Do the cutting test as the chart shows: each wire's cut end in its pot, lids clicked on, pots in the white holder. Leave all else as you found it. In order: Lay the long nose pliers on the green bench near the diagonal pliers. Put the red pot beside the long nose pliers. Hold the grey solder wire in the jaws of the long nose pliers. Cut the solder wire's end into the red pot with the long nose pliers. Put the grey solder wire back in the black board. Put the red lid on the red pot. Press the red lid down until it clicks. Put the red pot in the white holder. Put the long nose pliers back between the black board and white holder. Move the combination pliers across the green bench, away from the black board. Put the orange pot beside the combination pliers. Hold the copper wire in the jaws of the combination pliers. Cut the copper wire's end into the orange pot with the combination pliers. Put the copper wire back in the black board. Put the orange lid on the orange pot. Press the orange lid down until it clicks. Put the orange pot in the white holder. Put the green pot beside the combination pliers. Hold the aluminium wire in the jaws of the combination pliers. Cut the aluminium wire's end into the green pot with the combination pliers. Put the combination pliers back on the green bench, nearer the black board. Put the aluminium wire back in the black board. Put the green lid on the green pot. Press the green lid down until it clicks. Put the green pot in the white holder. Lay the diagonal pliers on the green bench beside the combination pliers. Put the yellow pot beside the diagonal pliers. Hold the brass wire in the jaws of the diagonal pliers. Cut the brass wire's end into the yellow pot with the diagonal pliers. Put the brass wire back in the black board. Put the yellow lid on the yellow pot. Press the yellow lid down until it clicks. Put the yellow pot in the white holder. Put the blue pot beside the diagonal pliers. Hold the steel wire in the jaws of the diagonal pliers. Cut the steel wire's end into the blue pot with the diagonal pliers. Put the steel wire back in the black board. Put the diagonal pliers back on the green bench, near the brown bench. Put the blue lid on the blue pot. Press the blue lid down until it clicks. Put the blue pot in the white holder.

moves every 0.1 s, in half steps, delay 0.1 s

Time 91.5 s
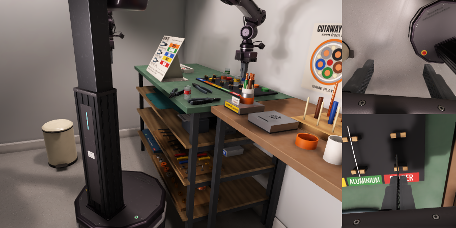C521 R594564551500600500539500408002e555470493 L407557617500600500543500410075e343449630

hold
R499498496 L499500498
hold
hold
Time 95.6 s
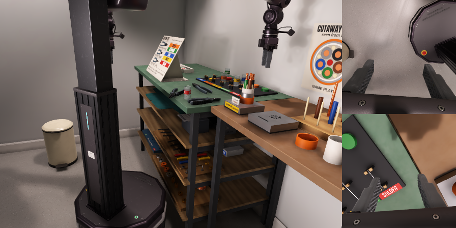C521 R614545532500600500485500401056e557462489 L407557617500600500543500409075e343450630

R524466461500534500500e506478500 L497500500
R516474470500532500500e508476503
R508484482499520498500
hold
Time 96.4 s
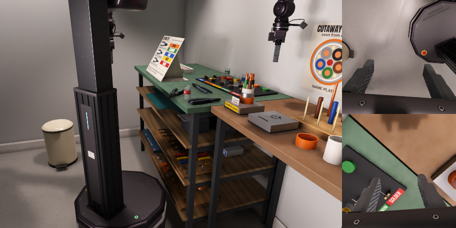C521 R620539524500600500461500408056e558456488 L407557617500600500542500409075e343449630

hold
hold
R493496501
hold
hold
R497498500
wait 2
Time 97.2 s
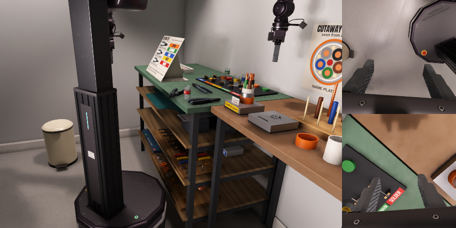C521 R620539524500600500461500408056e558456488 L407557617500600500542500409075e343449630

B502503501
B509512506
B519524512
B528534518
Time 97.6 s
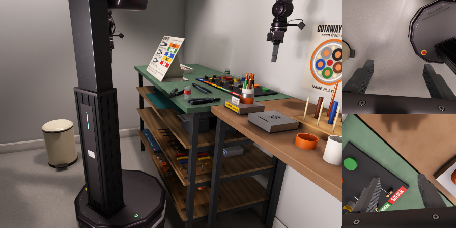C521 R619539529500600501462501408056e557456491 L405557619500600501543501410075e342449632

B533540521
B534542522
B531540520
B525532517
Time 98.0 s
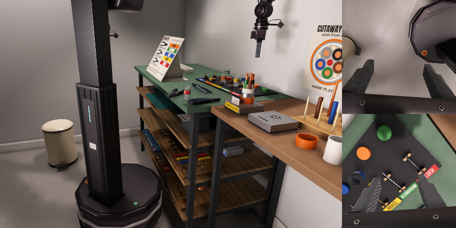C521 R611538566500600499468500405056e553456519 L392558642500600500549500413075e329449646

B516521511
B507509505
B506506504
B514513508
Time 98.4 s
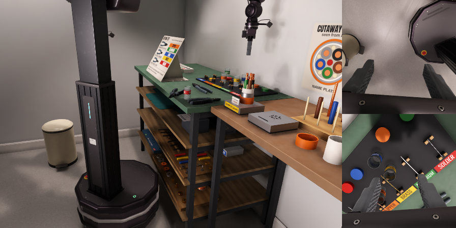C521 R606538580500600500471500404056e549456536 L385558649500600500552500414075e321449655

B525525514
B534535519
B538540522
B538540522
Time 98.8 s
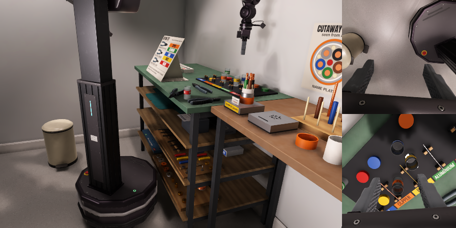C521 R602539603500600501475500403056e547456554 L378557662500600501556501417075e314449664

B533535519
B525526514
B514515508
hold
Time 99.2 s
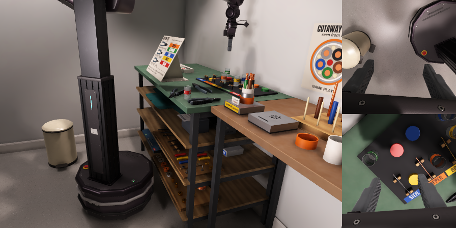C521 R592538634500600499480499402056e540456582 L365558680500600500560500420075e301449678

hold
hold
hold
hold
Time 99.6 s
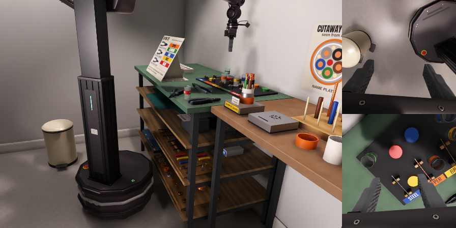C521 R593539631500600500480500402056e540456583 L366557678500600501560501420075e301449679

hold
hold
hold
hold
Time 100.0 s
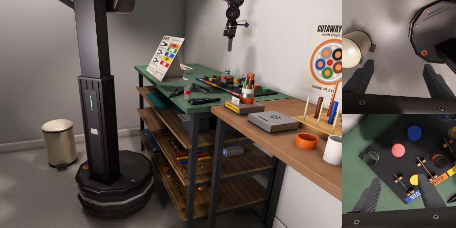C521 R593539633500600500481500402056e540456584 L366558680500600500560500420075e301449679

hold
R497500500 L497502500
R496510501e500516506 L497512503e503514503
R496526501e501530504 L497528500e503530503
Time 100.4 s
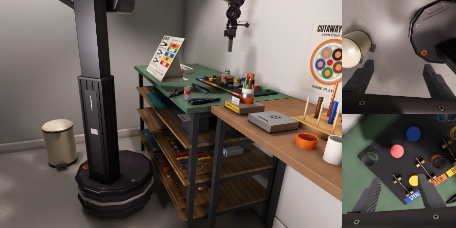C521 R593539632500600500480500402056e540456584 L366558679500600500560500420075e301449679

R496540498e501544504 L499542498e503542503
R499546498e500546506 L499550498e504546505
R497548497e500544506 L497548497e504544505
R497542500e500542506 L497542500e503542503
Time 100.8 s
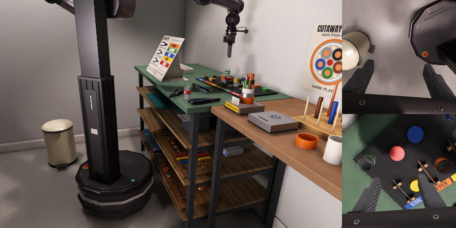C521 R593549632500600500481500402056e540464584 L366568679500600500560500420075e301458679

R496536498e501542504 L497538500e503538503
R496534498e500540503 L497538500e503538503
R496534498e501538504 L497536500e501538502
R497534500e501540504 L496536498e501538502
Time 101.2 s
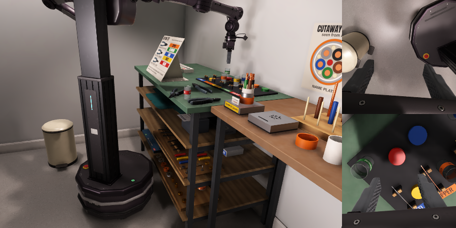C521 R593558632500600500481500402056e540473584 L366577679500600500560500420075e301466680

R497530500e500540503 L499532498e499540498
R499518498e501532502 L499522498e497532497
hold
R496498498
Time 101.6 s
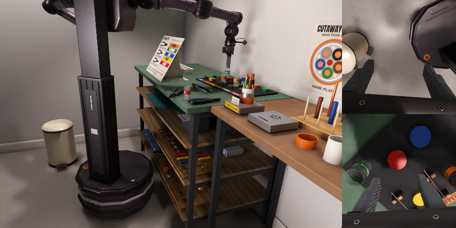C521 R593564633500600500481500402056e540481584 L366583679500600500560500420075e301474679

hold
hold
hold
R504524499
R511548498
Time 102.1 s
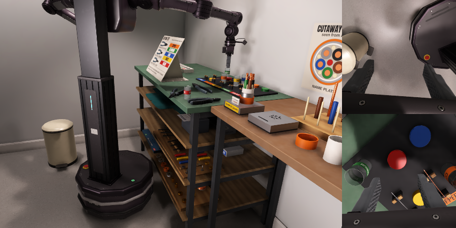C521 R593564633500600500481500402056e540481584 L366582679500600500560500420075e301475679

R510556499
R508552501
R504546499
R502540499
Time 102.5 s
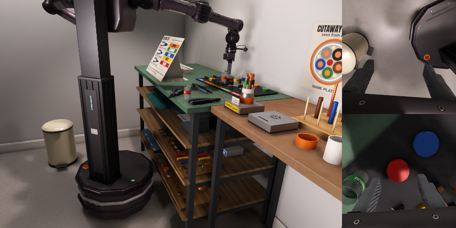C521 R596575633500600500481500402056e539486590 L366582679500600500560500420075e301475679

R500534497
R497530497
R497518500
hold
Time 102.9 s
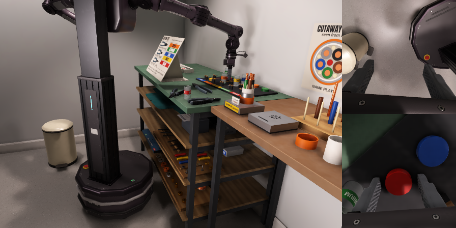C521 R596584633500600500481500402056e538490594 L366582679500600500560500420075e301475679

hold
hold
R499500498500500500460
R499500498500500500460
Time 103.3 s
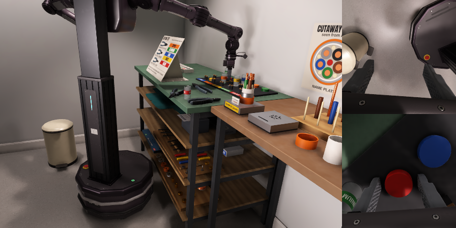C521 R596584633500600500480500402056e538491595 L366582679500600500560500420075e301475679

R497500497500500500460
hold
R497500497500500500460
R497500500500500500490
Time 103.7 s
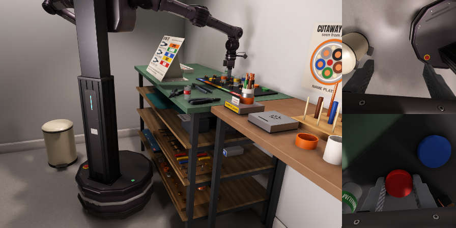C521 R596584633500600500481500402040e538491595 L366582679500600500560500420075e301475679

R497500500500500500490
R497500500500500500490
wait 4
R496468495 L498500501
R492434491 L500502503
R481418474
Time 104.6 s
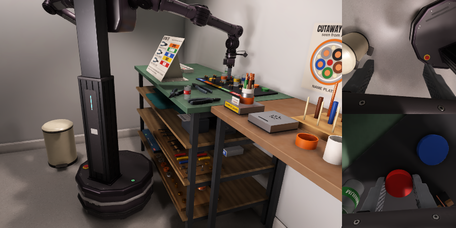C521 R596580632500600500481500402040e538490593 L366583680500600500560500420075e301475679

R466420455
R454438434
R445462424500500500500
R438478419
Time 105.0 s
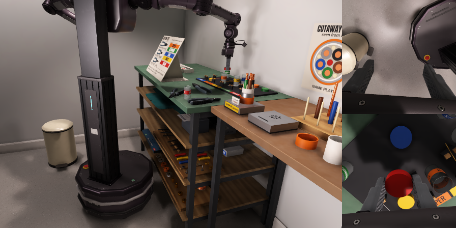C521 R589566621501600500481500402040e539477575 L366583680500600500560500420075e301475679

R435486416
R435490416e465400453
R435492416e461420457
R437494414
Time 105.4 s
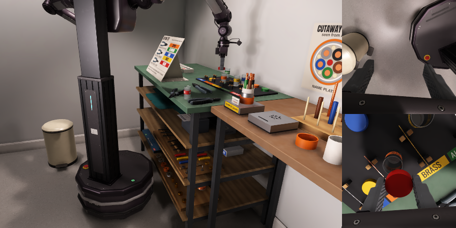C521 R575563603501600499481500402040e533452561 L366583680500600500560500420075e301475680

R437494412
R437492414
R438492416
R438492416
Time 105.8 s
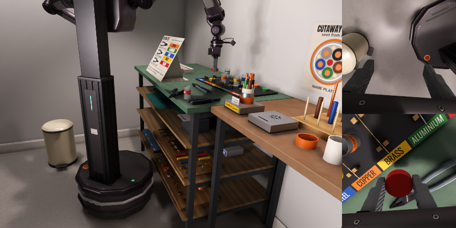C521 R562562584500600500481500402040e523438553 L366583680500600500560500420075e301475680

R440492415
R440494415
R438494416
R438492416
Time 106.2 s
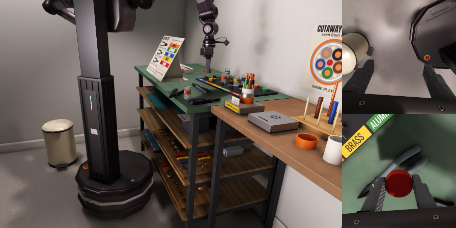C521 R549560565500600500481500402040e512428548 L366583680500600500560500420075e301475680

R440492415
R440494415
R440494415
R438494416e478478505
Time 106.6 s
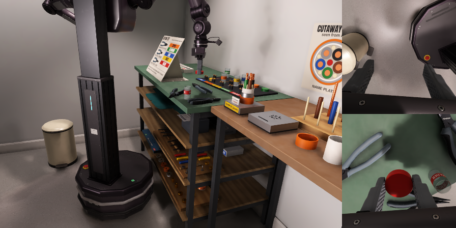C521 R535559547500600500481500402040e502422546 L366583680500600500560500420075e301475680

R441494419e505478525
R450494430498498501500e522484531
R461496446e526494527
R480498470500500500500e517500517
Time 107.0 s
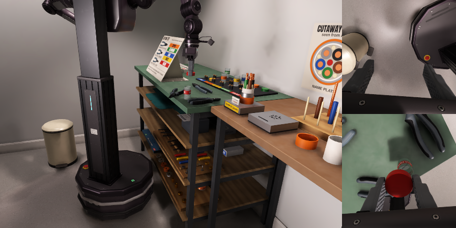C521 R524558530500600500482499402040e502418549 L366583680500600500560500420075e301475680

Re507500505
hold
hold
hold
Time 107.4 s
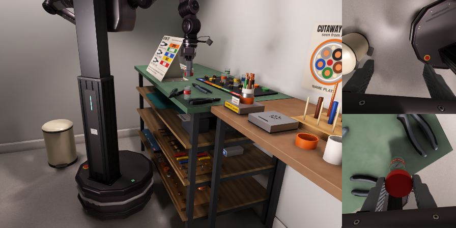C521 R522558528500600500481500402040e504417551 L366583680500600500560500420075e301474680

hold
R500500500
R501500502
hold
R499500498
R499500498
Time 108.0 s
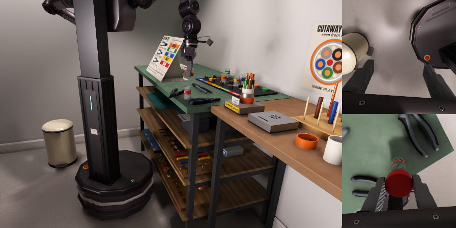C521 R523558528500600500481500402040e504418551 L366583680500600500560500420075e301474680

hold
R497514500e515512503
R491538502e538532501
R491548502e539540496
R494544502 L502498499
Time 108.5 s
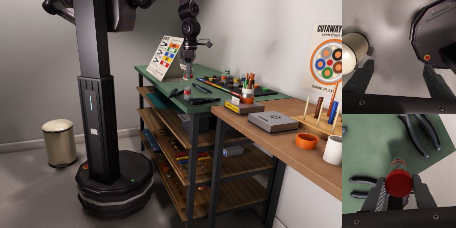C521 R522562529500600500481500402040e508421552 L366583680500600500560500420075e301475680

R496536501
R496528498
R497520500
R499516498
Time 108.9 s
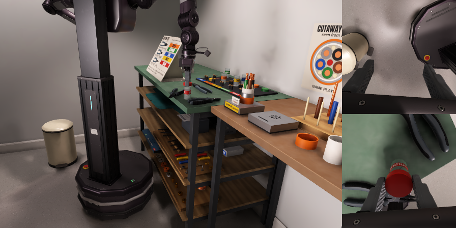C521 R521571529500600500481500402040e513428549 L366583680500600500560500420075e301475680

R500514500
R499516498
R499510498
hold
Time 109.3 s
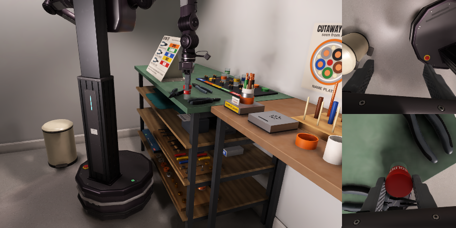C521 R521574529500600500481500402040e514431548 L366583680500600500560500420075e301475680

hold
hold
R499504498503500500510
R499504498503500500508
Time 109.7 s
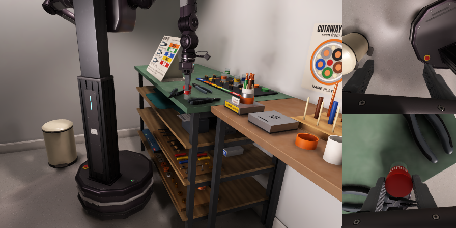C521 R521574529500600500481500402040e514431548 L366583680500600500560500420075e301475680

R499504498500500500500
hold
hold
R500502500
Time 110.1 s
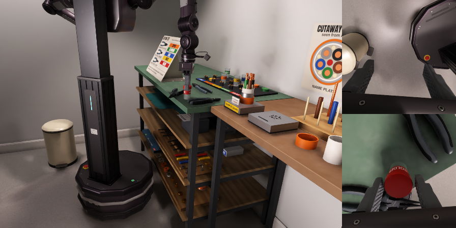C521 R521575529500600500481500402048e514432548 L366583680500600500560500420075e301475680

R498498501
R498488501
R499480498
R499476498
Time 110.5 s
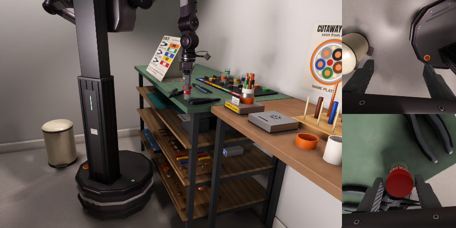C521 R521573529500600500481500402048e514431548 L366583680500600500560500420075e301475680

R499478498
R497486500
hold
hold
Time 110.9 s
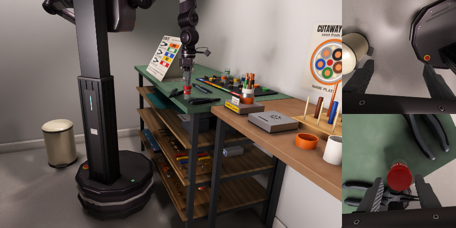C521 R521569529500600500481500402048e512427549 L366583680500600500560500420075e301475680

hold
hold
R499500498
R497500497
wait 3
R499500498500500500464
hold
hold
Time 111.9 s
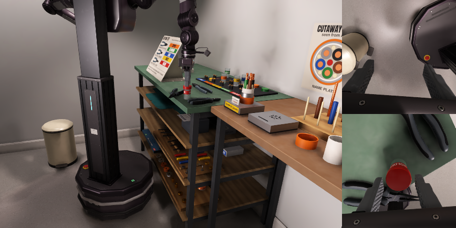C521 R521570529500600500481500402048e512427549 L366583680500600500560500420075e301475680

R500498500
hold
hold
hold
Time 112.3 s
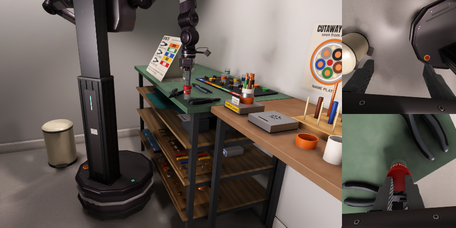C521 R521570529500600500481500402012e512427549 L366583680500600500560500420075e301475680

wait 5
R499502498
R499508498
R497514500
R497514500
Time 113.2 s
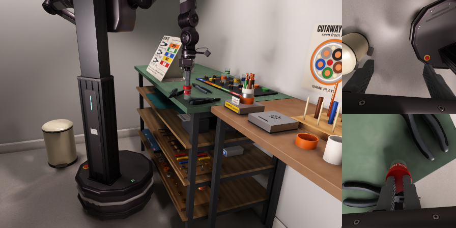C521 R521570529500600500481500402012e513428549 L366583680500600500560500420075e301475680

R498520501
R500524500
R500528500
R500530500
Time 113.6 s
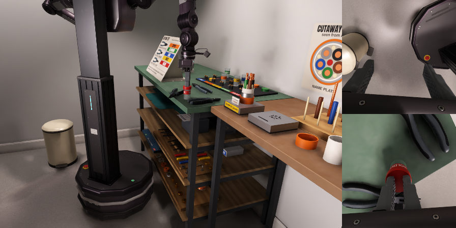C521 R521571529501600500481500402012e513429549 L365583680500600500560500420075e301475680

R500532500
hold
hold
R500512500
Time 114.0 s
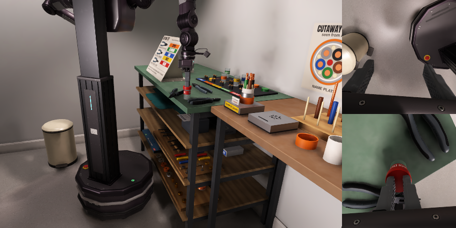C521 R521571529501600500481500402012e513429549 L365583680500600500560500420075e301475680

R498496501
R500494500
R498494501
hold
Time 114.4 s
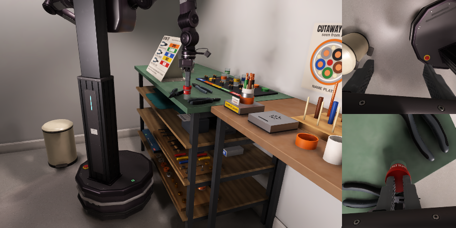C521 R521571529500600500481500402012e512428549 L366583679500600500560500420075e301475680

hold
hold
hold
R500500497500500500540
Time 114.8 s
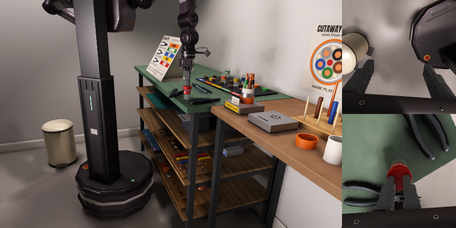C521 R521570529500600500481500402012e512428549 L366583680500600500560500420075e301475680

hold
hold
R497500500
hold
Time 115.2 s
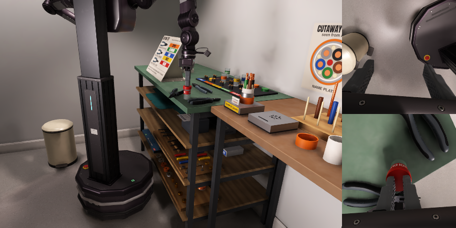C521 R521570529500600500481500402012e512428549 L366583680500600500560500420075e301475680

hold
hold
hold
hold
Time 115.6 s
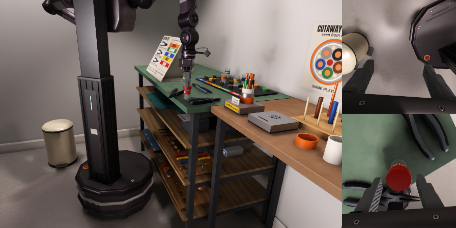C521 R521570529500600500481500402052e512428549 L366583680500600500560500420075e301475680

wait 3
R499504498
R499512498
R499516498
R500518500
R499514498
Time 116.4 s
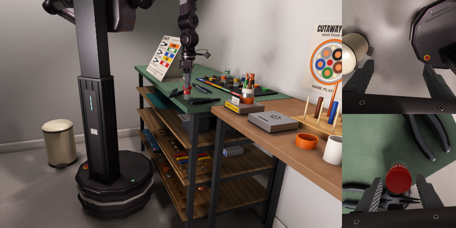C521 R521572529500600500481500402052e513430549 L366583680500600500560500420075e301475680

R499506498
hold
hold
hold
R497500500500500500460
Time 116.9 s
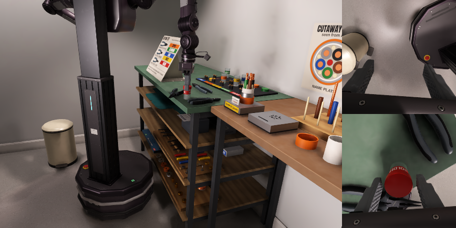C521 R521574529500600500481500402052e514431548 L366583680500600500560500420075e301475680

R499500498500500500460
R499500498500500500460
R500498500500500500460
R498498501500500500490
R497500500500500500490
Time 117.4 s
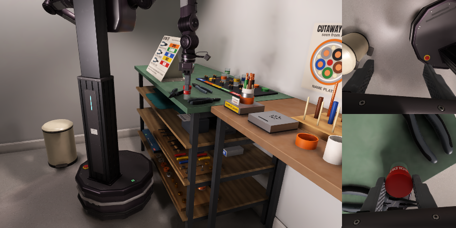C521 R521574529500600500481500402040e514431548 L366583680500600500560500420075e301475680

R499500498502500499490
hold
hold
hold
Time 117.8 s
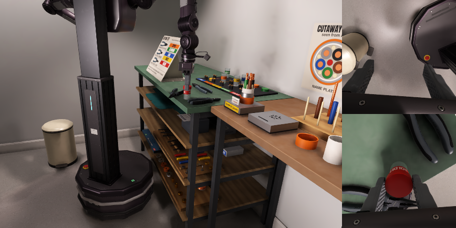C521 R521574529500600500481500402040e514431548 L366583680500600500560500420075e301475680

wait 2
R497466500
R498432501
R499418514500496500500
R498424531500488500500e490436562
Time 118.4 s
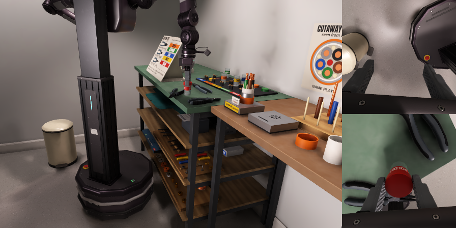C521 R521567529500600500481500402040e511425550 L366583680500600500560500420075e301475680

R501446541500478500500e518458577
R504472544500468500500e521478564
R505488546501464502500
R504494547500464500500
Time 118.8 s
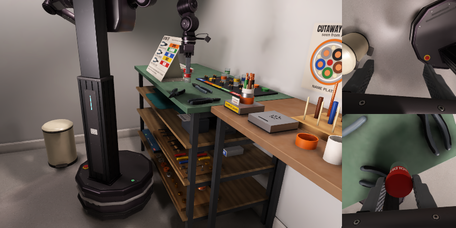C521 R521555538500600500497500400040e511415564 L366583680500600500560500420075e301475680

R502496546500464500500
R499496545500464500500
R501496547502464499500
R503498550502462499500
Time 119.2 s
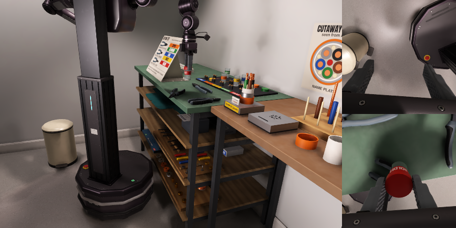C521 R522554548500600500525500403040e512412570 L366583680500600500560500420075e301475680

R504498547500462500500
R501498547501464502500
R504496547501464502500
R504496547500464500500
